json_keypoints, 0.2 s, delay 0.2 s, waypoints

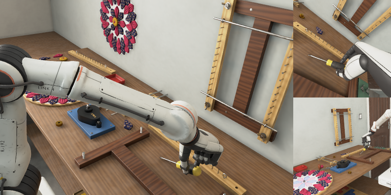R 559 -219 879, -1 1 -100, 100 -2 -1, 14, tips 23 41 177, 22 90 179, 9 62 93, -14 60 83, -31 58 75. Base. Camera -7 -596 1524, 58 64 -50, 76 -64 5
{"arm": {"points": [559.8, -219.4, 998.9, 542.2, -218.2, 879.0, 576.1, -219.0, 878.8], "thumb": [23.2, 41.1, 176.8], "index": [21.7, 90.1, 178.7], "middle": [9.1, 62.5, 93.1], "ring": [-14.3, 60.0, 83.1], "little": [-30.6, 57.7, 75.5]}, "base": [0.0, 0.0, 0.000]}

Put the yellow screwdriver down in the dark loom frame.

{"arm": {"points": [560.3, -183.5, 960.1, 550.1, -182.6, 840.1, 570.1, -183.1, 840.1], "thumb": [23.2, 46.2, 175.7], "index": [21.7, 85.1, 176.7], "middle": [9.1, 62.5, 94.9], "ring": [-14.4, 59.1, 84.4], "little": [-29.6, 57.6, 77.6]}, "base": [0.1, -0.4, 0.000]}
